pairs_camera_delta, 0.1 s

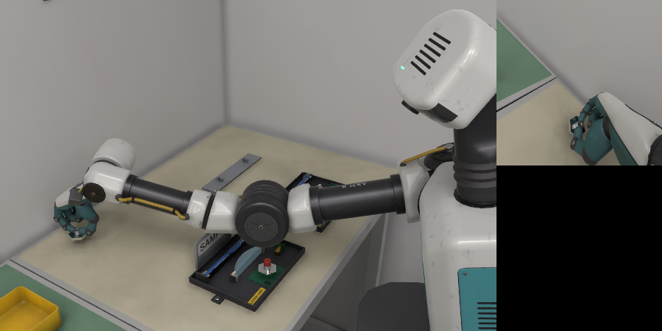R -367 148 1103, -2 87 49, -94 -19 30, 1, tips 18 34 106, 19 58 108, 6 43 66, -10 40 58, -21 40 53. Base. Camera 1477, -1 -88 -48

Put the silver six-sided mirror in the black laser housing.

position x=+0 y=-2 z=-2 grip=-1 thumb thumb_x=+0 thumb_y=+3 thumb_z=-2 index index_x=+1 index_y=-5 index_z=-2 middle middle_x=+0 middle_y=+0 middle_z=-2 ring ring_x=+0 ring_y=+1 ring_z=-2 little little_x=+0 little_y=+1 little_z=-1 | base forward=+0 left=+0 turn_left=+0.0
